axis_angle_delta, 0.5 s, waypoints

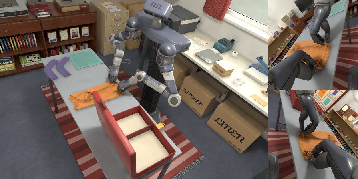R 300 -73 25, 3 3 -100, 74 67 5, 0, tips 16 43 122, 20 59 125, 4 57 125, -12 53 122, -27 55 110. L 306 57 26, 4 -4 -100, -74 67 -5, 0, tips 16 -43 121, 20 -58 125, 4 -55 123, -13 -53 122, -28 -56 110. Base. Camera 998 962 1120, -49 -54 -68, -81 57 13

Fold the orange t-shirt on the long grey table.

right position: 1.3 0.0 2.4; rotation: -0.80 0.60 0.01 0.5; gripper: 0.0; thumb: 0.1 1.2 -0.4; index: 0.0 -1.1 -0.4; middle: 0.1 -0.5 -0.2; ring: 0.0 -0.1 0.0; little: 0.0 -0.1 0.0
left position: 1.4 0.0 2.4; rotation: 0.82 0.57 -0.01 1.2; thumb: 0.1 -1.0 -0.4; index: 0.0 0.8 -0.3; middle: 0.0 0.1 -0.1; ring: 0.0 0.0 0.0; little: 0.0 0.0 0.0
base: 0.0 0.0 0.0
